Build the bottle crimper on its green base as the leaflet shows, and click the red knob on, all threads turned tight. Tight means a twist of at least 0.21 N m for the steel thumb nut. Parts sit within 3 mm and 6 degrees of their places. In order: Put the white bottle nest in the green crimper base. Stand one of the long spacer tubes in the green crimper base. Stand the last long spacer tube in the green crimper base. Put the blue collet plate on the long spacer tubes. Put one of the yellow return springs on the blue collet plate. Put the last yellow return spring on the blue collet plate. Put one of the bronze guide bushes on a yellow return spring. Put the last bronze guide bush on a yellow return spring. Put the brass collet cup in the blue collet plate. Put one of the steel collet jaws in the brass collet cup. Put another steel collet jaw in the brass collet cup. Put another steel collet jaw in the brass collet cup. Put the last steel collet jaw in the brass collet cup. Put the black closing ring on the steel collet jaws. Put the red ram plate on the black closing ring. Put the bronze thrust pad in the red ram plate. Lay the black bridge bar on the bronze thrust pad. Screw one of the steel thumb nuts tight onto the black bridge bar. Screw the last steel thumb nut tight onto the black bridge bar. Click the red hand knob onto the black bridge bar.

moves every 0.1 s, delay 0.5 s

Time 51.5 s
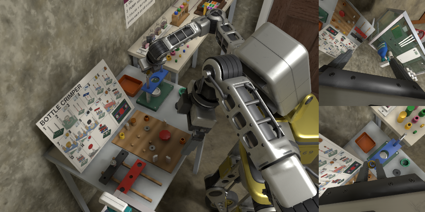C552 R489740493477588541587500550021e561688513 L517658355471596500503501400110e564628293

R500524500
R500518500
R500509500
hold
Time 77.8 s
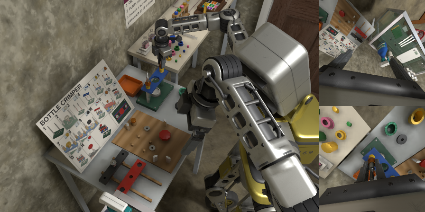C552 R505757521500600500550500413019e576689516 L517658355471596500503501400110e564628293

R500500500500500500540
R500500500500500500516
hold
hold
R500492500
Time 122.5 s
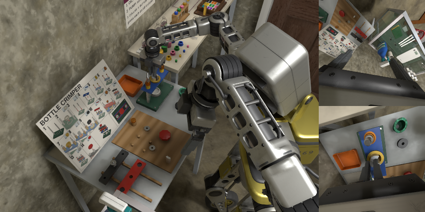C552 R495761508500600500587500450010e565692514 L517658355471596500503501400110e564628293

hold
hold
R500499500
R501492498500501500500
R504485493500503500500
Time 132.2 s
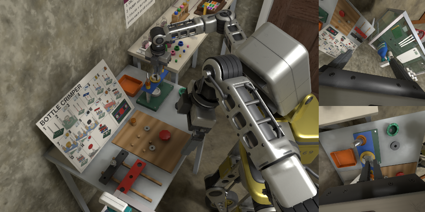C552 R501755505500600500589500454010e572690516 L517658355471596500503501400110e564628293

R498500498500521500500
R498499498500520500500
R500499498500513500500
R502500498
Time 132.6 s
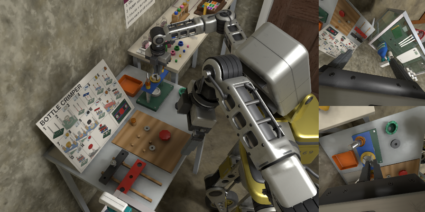C552 R501755505500600500585500448010e572690515 L517658355471596500503501400110e564628293

R502500499
R502500499
R503500498
R503500498
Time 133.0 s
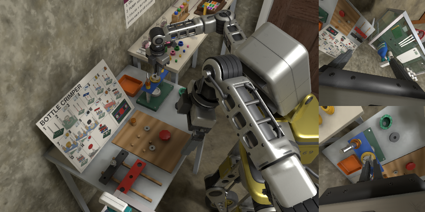C552 R501755504500600500567500426010e571691515 L517658355471596500503501400110e564628293

R503500499
R503499499500498500500
R504495498500490500500
R505491497500482500500
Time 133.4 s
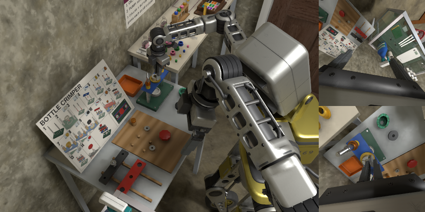C552 R501755504500600500564500423010e572690516 L517658355471596500503501400110e564628293

R506489496500478500500
R506490497500479500500
R504494498500487500500
hold
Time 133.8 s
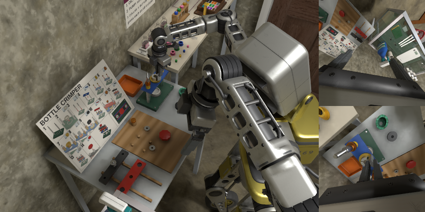C552 R503755503500600500565500424010e573690516 L517658355471596500503501400110e564628293

R500499500
hold
hold
hold
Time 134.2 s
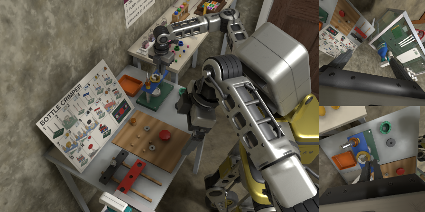C552 R505751502500600500585500447010e576689516 L517658355471596500503501400110e564628293

R491500505
R484500509
R488500506
hold
hold
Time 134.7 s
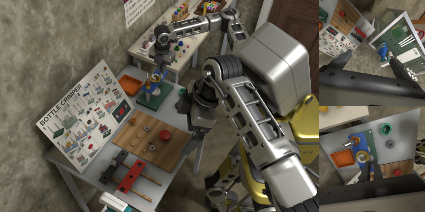C552 R506750502500600500587500450010e576689516 L517658355471596500503501400110e564628293

hold
R500504501
R500508501
R500509501
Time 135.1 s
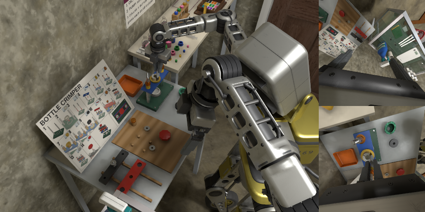C552 R501750504500600500586500450010e572690516 L517658355471596500503501400110e564628293

R498507501
R497505502
R497505502
R498505501
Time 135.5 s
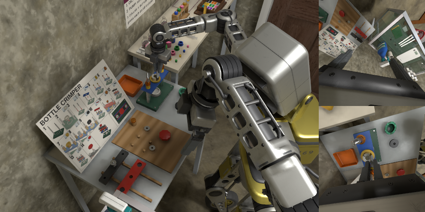C552 R501752504500600500586500450010e572690516 L517658355471596500503501400110e564628293

R499505500
R500508500
R501511500
R501511500
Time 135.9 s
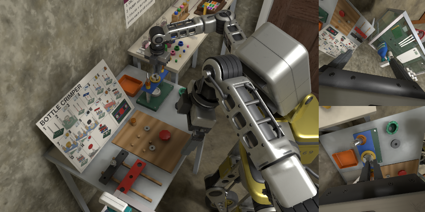C552 R500754505500600500586500450010e572691515 L517658355471596500503501400110e564628293

R500510500
R500506500
hold
hold
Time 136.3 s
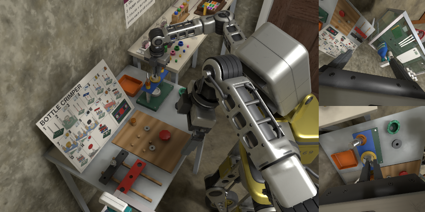C552 R500758505500600500587500450010e571691515 L517658355471596500503501400110e564628293

hold
R500500500500500500540
R500500500500500500540
R500500500500500500540
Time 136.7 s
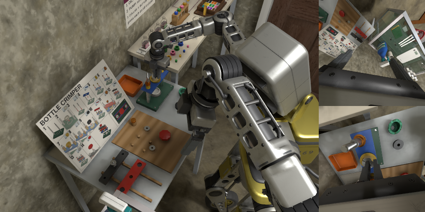C552 R500761505500600500586500450010e570692515 L517658355471596500503501400110e564628293

R500500500500500500515
R500498500
R502488499
R505479497500502500500
R512482492500503500500
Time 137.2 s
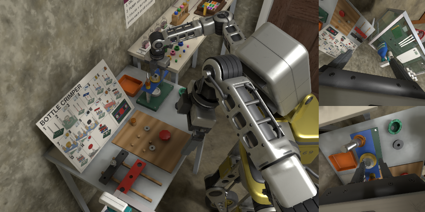C552 R500761505500600500586500450040e570692515 L517658355471596500503501400110e564628293

R520493487500504500500
R526512484500506499500
R530528482500507499500
R532538480500509500500
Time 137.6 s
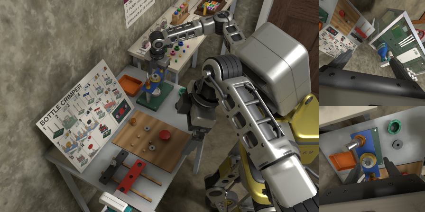C552 R501759505500600500586500450066e571691515 L517658355471596500503501400110e564628293

R533543480499510500500
R530541482499509500500
R525536485500507500500
R518528488500505500500
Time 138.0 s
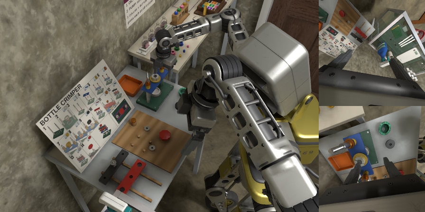C552 R509757500500600500583500444066e578689516 L517658355471596500503501400110e564628293

R512519491
R507510496500501500500
hold
hold
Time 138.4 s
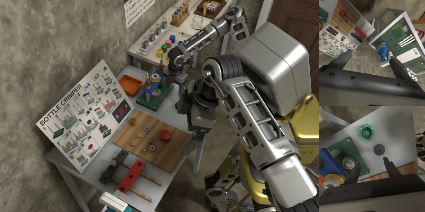C552 R523774491500600500574500433066e582687516 L517658355471596500503501400110e564628293

hold
hold
hold
R499500501
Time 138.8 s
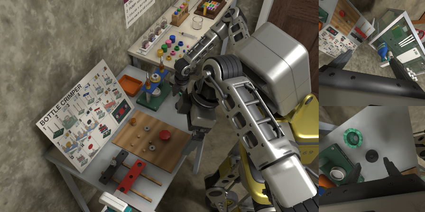C552 R529783487500600500571500429066e581688516 L517658355471596500503501400110e564628293

hold
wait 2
R500509500
R500519500
R500524500
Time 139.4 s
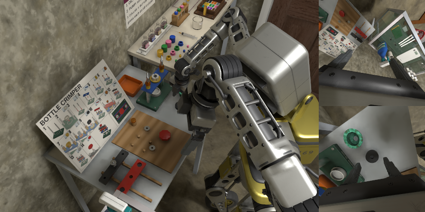C552 R528783488500600500571500429066e581688516 L517658355471596500503501400110e564628293

R500524499
R500521499
R500515500
R501508500
hold
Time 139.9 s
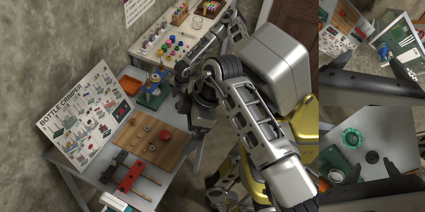C552 R528788488500600500571500430066e579690516 L517658355471596500503501400110e564628293

hold
hold
R499499501500500500470
hold
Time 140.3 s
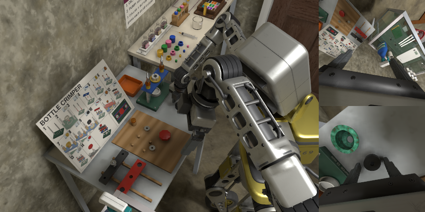C552 R528796488500600500571500429066e575694516 L517658355471596500503501400110e564628293

R500500500
hold
hold
hold
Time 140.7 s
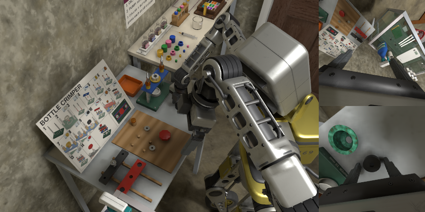C552 R529797487500600500571500429066e575694516 L517658355471596500503501400110e564628293

hold
R499485500
R498467501
R495453504
R490445507
R482444511
R474449516
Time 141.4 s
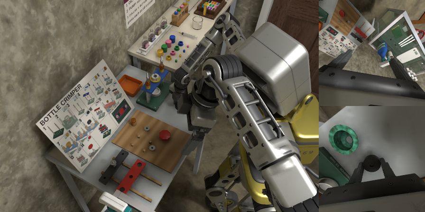C552 R528797488500600500571500429048e575694516 L517658355471596500503501400110e564628293

R466457522
R459466525
R458479525
R461492523
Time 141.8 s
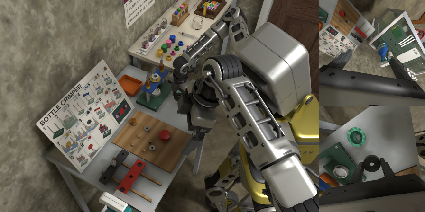C552 R526778489500600500571500429048e582687516 L517658355471596500503501400110e564628293

R470501519
R480505513
R490505507
Re497498500
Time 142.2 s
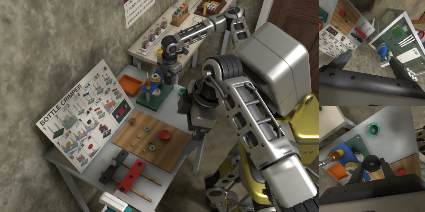C552 R512759498500600500571500430048e580688516 L517658355471596500503501400110e564628293

hold
hold
R501503500495500504500
R501505500491500508500
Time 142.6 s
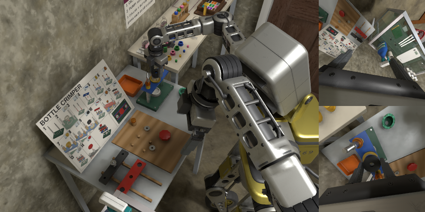C552 R498757506500600500571500429048e569692515 L517658355471596500503501400110e564628293

R502505500492500508500
R501504499495500506500
R499502499
R498501498
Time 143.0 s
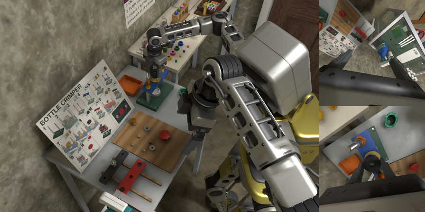C552 R497758507500600500571500430048e568692515 L517658355471596500503501400110e564627293

R498502499504500496500
R499503500508501492500
R500503500508500492500
R501502500505500495500
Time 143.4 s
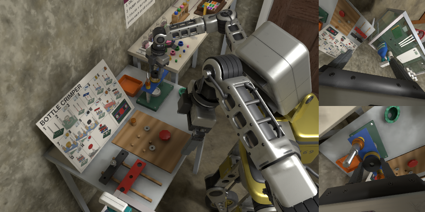C552 R498760507490599490571500429048e574690516 L517658355471596500503501400110e564627293

R501501500502500498500
R500500501501500499500
R500500500
hold
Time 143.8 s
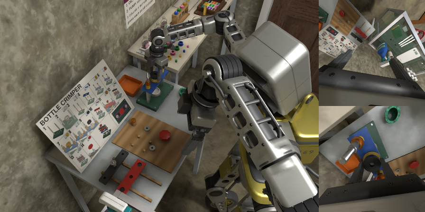C552 R497761506495600495571500429048e570692515 L517658355471596500503501400110e564627293

R500501500500500500515
hold
hold
hold
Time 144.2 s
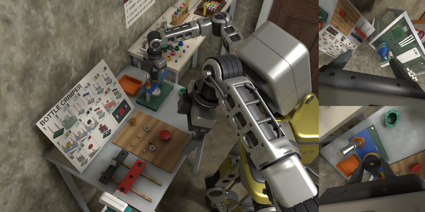C552 R497762507500600500571500429048e568693515 L517658355471596500503501400110e564627293

R500498499
R500489499
R498480496
R490478486500499500500
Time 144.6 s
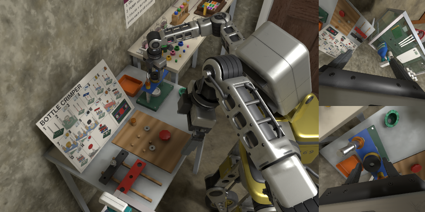C552 R497762507500600500571500429062e568693515 L517658355471596500503501400110e564627293

R481481474500498500500
R474486465500498500500e470504492
R472492459500498500500e466503489
R475498453500497500500
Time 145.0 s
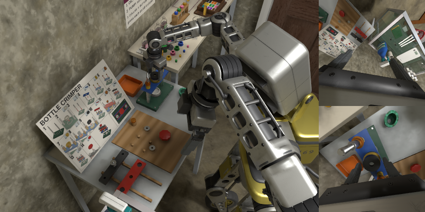C552 R497760506500600500571500429063e568693515 L517658355471596500503501400110e564627293

R480505447500497500500
R485511444500497500500
R488514443500496500500
R490515443500496500500
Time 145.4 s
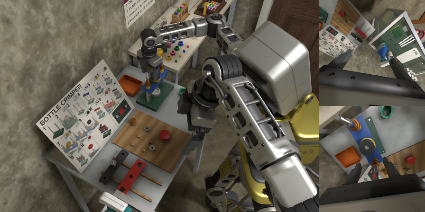C552 R490752496500600500572500431063e560694513 L517658355471596500503501400110e564627293

R492515443499496500500e471510476
R493516444499496500500e472509474
R493517444500496501500e472511470
R494517444500496501500e473512467
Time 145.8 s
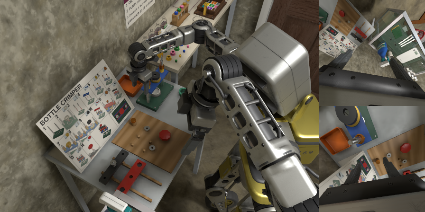C552 R481754473500600500575500434063e545697506 L517658355471596500503501400110e564628293

R495518444500496500500e475512464
R495518444499496500500e477512461
R496518443499496500500e479512458
R496518444500497500500e482512455
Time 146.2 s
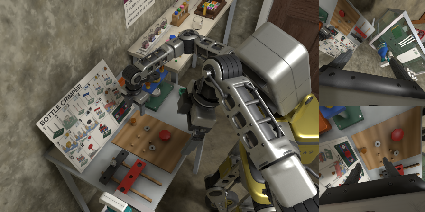C552 R477761448500600500579499439063e532702495 L517658355471596500503501400110e564627293

R496518445500497501500e485511453
R497517450500497501500
R498515457
R498511468
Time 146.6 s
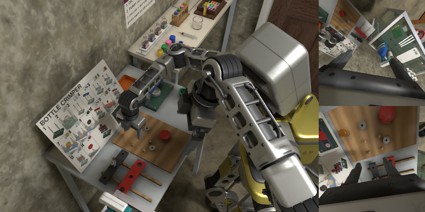C552 R474768423500600500583500444063e520707479 L517658355471596500503501400110e564627293

R499507478499499500500
R499503489
R500501496
R500500500
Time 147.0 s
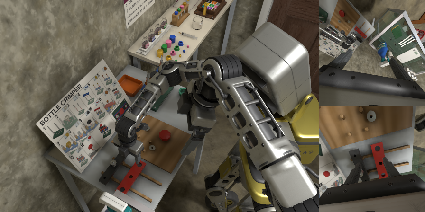C552 R473776399500600500585500448063e514712458 L517658355471596500503501400110e564627293

hold
R500501501
R500509500
R500519500
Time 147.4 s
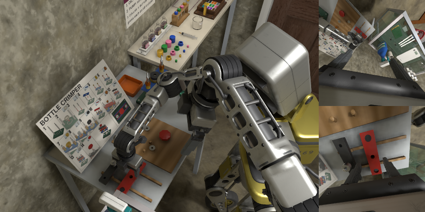C552 R472780389500600500586500449063e513714448 L517658355471596500503501400110e564627293

R501524500
R501525500
R500521499
R500515500
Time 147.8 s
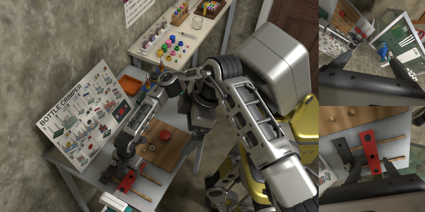C552 R473781389500600499586500449063e513714448 L517658355471596500503501400110e564627293

R500508500
hold
hold
hold
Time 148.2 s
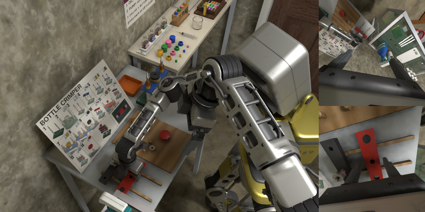C552 R473791389500600500586500449063e514719446 L517658355471596500503501400110e564627293

hold
hold
R500500499
hold
hold
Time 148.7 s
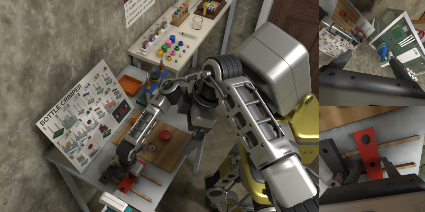C552 R473794389500600499586500449063e515720444 L517658355471596500503501400110e564627293

hold
R500500500501500500469
hold
hold
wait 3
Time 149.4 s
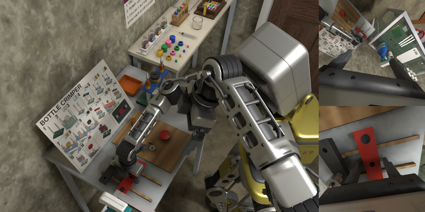C552 R473794388500600499586500449063e515720444 L517658355471596500503501400110e564627293

R501489505
R502479511e496488519
R505470523e497484534
R508466537e501484545
R510465546e507483552
R511466550e511482552
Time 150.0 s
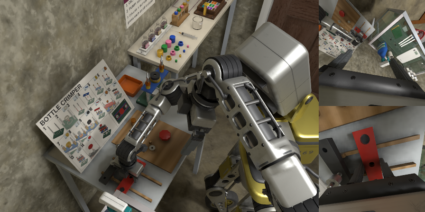C552 R473794388500600500586500449044e515720444 L517658355471596500503501400110e564627293

R511467551
R511467551
R510467551500499500500
R511468552
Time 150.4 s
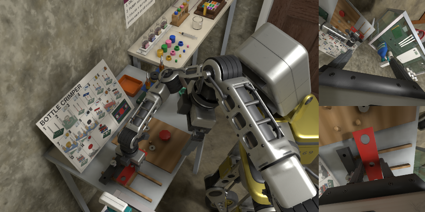C552 R475782398500600500586501449044e515715458 L517658355471596500503501400110e564628293

R511469553
R511470553
R511470553e532480532
R511471553
